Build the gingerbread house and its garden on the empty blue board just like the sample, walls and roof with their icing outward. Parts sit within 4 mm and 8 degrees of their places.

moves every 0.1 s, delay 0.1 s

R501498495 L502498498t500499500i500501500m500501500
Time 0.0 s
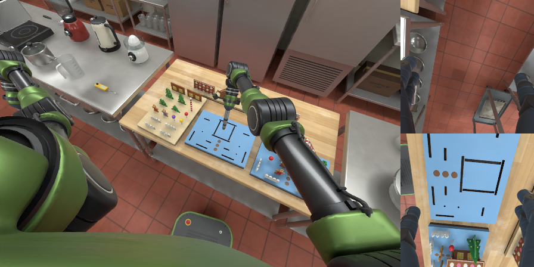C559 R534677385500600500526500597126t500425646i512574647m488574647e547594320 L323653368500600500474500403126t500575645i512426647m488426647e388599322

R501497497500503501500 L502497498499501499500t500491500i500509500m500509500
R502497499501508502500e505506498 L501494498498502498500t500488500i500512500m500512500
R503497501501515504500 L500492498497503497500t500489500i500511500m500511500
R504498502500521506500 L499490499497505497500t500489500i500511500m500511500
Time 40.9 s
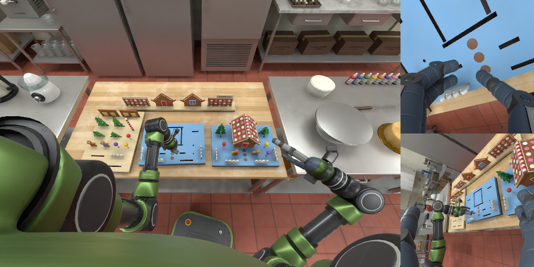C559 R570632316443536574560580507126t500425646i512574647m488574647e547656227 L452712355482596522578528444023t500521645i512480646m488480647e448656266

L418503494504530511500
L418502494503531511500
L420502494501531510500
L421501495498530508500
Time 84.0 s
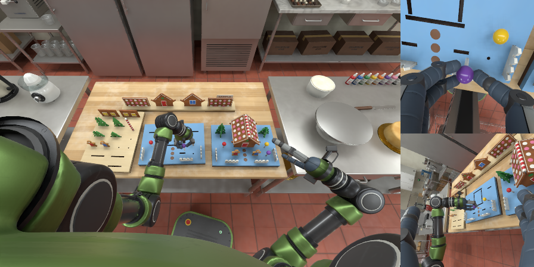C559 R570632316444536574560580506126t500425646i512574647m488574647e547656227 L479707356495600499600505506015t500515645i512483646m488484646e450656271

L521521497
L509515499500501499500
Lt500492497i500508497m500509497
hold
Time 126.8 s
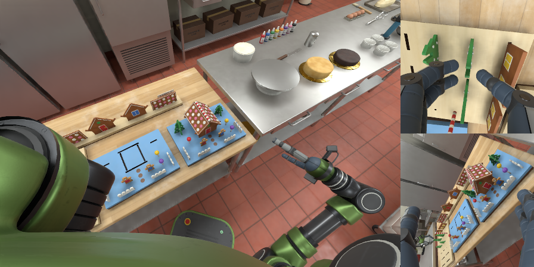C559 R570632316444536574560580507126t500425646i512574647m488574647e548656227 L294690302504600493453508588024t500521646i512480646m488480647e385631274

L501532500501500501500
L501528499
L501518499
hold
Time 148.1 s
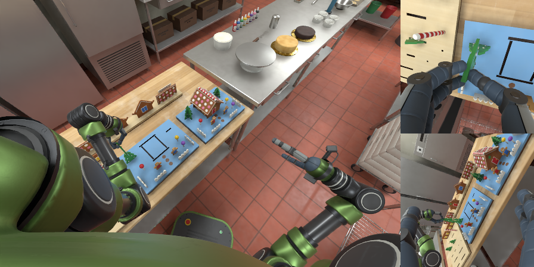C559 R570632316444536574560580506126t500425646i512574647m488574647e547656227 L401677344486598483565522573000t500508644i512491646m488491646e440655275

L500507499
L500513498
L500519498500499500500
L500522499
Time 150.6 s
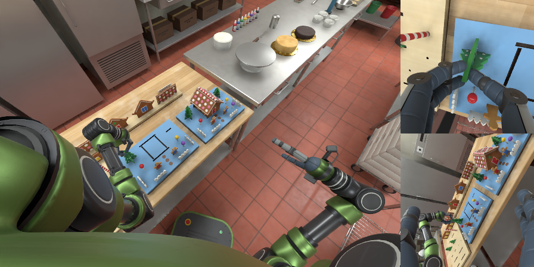C559 R570632316444536574560580506126t500425646i512574647m488574647e547656227 L401699344487598484564521574002t500509645i512490647m488491647e443656269

Lt500503500i500497500m500497500
Lt500504500i500496500m500496500
Lt500508501i500494500m500494500
Lt500506500i500496500m500496500
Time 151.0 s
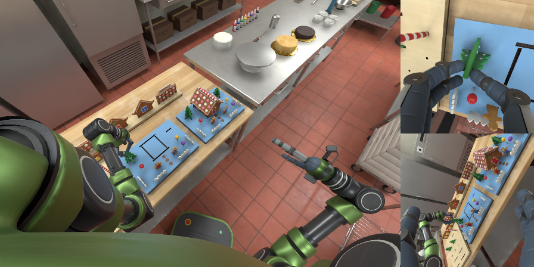C559 R570632316444536574560580506126t500425646i512574647m488574647e547656227 L401699344487598484564521574009t500513645i512486647m488487647e443656269

Lt500504500
Lm500499500
L500498499
L500488499
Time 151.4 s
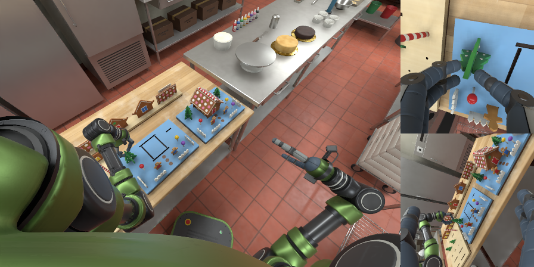C559 R570632316444536574560580506126t500425646i512574647m488574647e547656227 L401699344487598484564521574017t500518645i512483647m488483647e443656269

L500478498
L496471493501496500500
L491470485501491501500t500503500i500497500m500497500
L482475472502484502500
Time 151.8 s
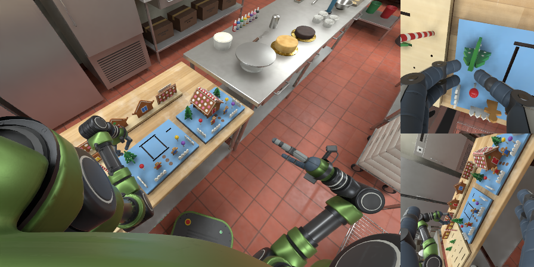C559 R570632316444536574560580506126t500425646i512574647m488574647e547656227 L400693343487598484562520575018t500518645i512483647m488483647e443656270

L474481461502478503500i500497500
L466489449502471504500
L460496442502466505500
L455502438503463506500
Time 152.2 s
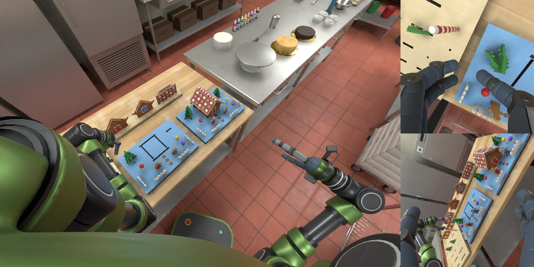C559 R570632316444536574560580507126t500425646i512574647m488574647e547656227 L392687331488598483540520589024t500521645i512480647m488480647e445656265

L453506438503463507500
L451510440502462507500
L449514443502462508500
L446517444502461508500
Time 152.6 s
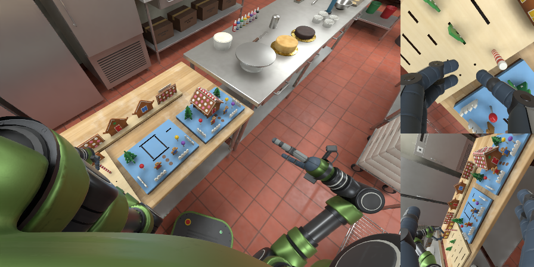C559 R570632316443536574560580507126t500425646i512574647m488574647e547656227 L376689311490598482498518598024t500521645i512480647m488480647e451656260

L445520445503461508500
L446523447503462508500
L448525450503464507500
L455527457502470507500
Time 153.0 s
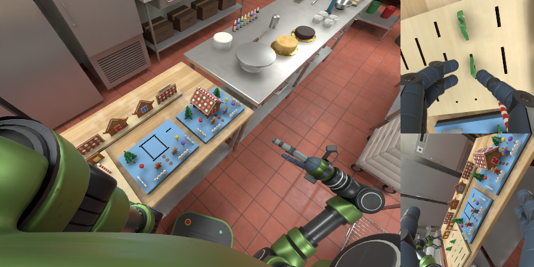C559 R570632316444536574560580507126t500425646i512574647m488574647e547656227 L358696294490598481455513588024t500521645i512480647m488480647e452656260

L464528465501476505500
L476527475501485504500
L485523484500491503500
L492515492500496502500
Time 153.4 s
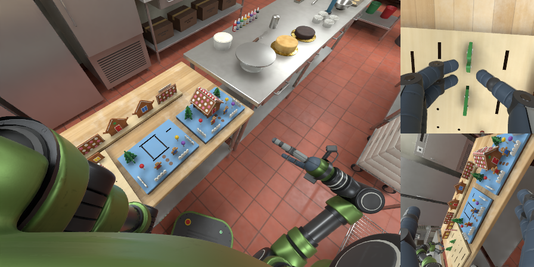C559 R570632316444536574560580507126t500425646i512574647m488574647e548656227 L347705283491598481433508574024t500521645i512480647m488480647e448656262

L497508496
hold
hold
hold
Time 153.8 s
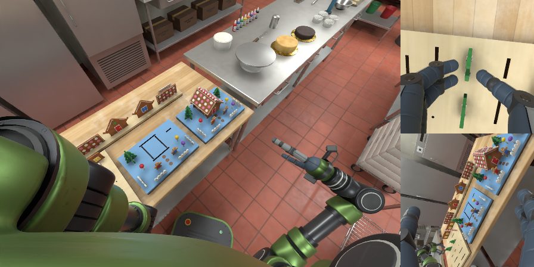C559 R570632316444536574560580507126t500425646i512574647m488574647e547656227 L346708282490598480431508572024t500521645i512480647m488480647e448656262

L500507500
L500515500
L501524500
L501527499
L501526499
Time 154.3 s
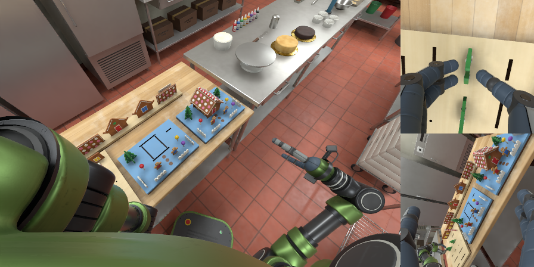C559 R570632316444536574560580507126t500425646i512574647m488574647e547656227 L346712282490597480431508572024t500521645i512480647m488480647e448656262

L501522499
L500514499
hold
hold
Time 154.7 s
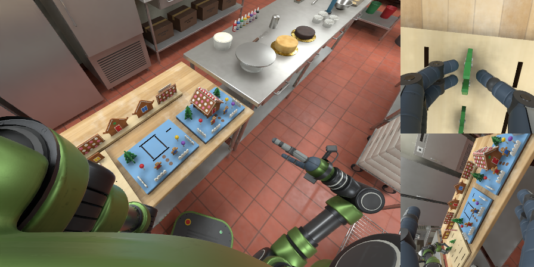C559 R570632316444536574560580507126t500425646i512574647m488574647e548656227 L346720282490597480431508572024t500521645i512480647m488480647e448656262

Lt500496500i500505500m500505500
hold
Lt500496500i500505500m500505500
Lt500496500i500506500m500506500
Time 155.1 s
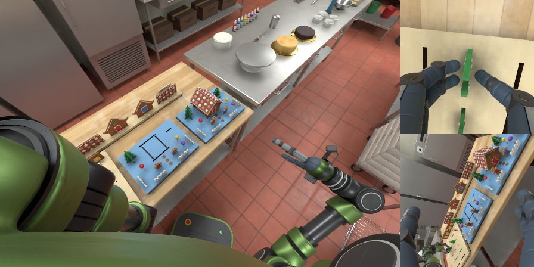C559 R570632316444536574560580507126t500425646i512574647m488574647e547656227 L346720282490597480431508572018t500518645i512483647m488483647e448656262

Lt500496500i500505500m500506500
Lt500496501i500506500m500506500
Lt500496501i500506500m500506500
Lt500495500i500506500m500506500
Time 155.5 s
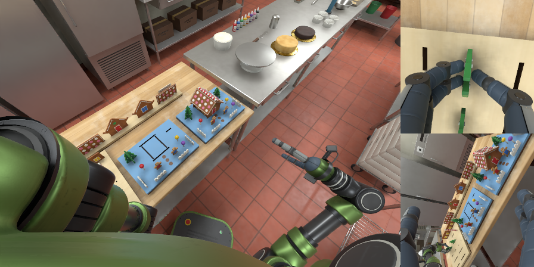C559 R570632316444536574560580507126t500425646i512574647m488574647e547656227 L346720282490597480431508572007t500514645i512489647m488490647e448656262

Lt500498499i500501499m500502499
Lt500493496i500505497m500506497
Lt500487493i500509495m500510494
L500500500t500483492i500512495m500513494
